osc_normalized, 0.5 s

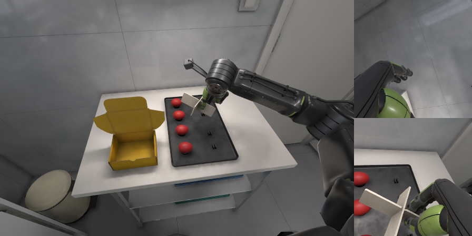R 530 -228 963, 10 23 -97, 71 -70 -9, 0, tips 15 39 124, 24 52 126, 6 54 125, -10 42 56, -22 42 51. L 273 465 1202, 72 -68 12, -68 -67 31, 96, tips 15 12 123, 21 -106 124, 4 -106 125, -13 -107 122, -28 -104 102. Base. Head -13 46. Camera 100 -18 1376, 68 -16 -72, -23 -97 0

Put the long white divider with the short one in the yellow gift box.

[-0.410, 0.449, 0.074, -0.059, -0.061, 0.547, 1.00, 0.000, 0.000, 0.000, 0.000, 0.000, 0.000, 0.000, 0.000, 0.000, 0.000, 0.000, 0.000, 0.000, 0.000, 0.000, -0.005, -0.003, 0.002, 0.000, 0.000, 0.000, -1.00, 0.000, 0.000, 0.000, 0.000, 0.000, 0.000, 0.000, 0.000, 0.000, 0.000, 0.000, 0.000, 0.000, 0.000, 0.000, 0.000, 0.000, 0.000, 0.000, 0.000]
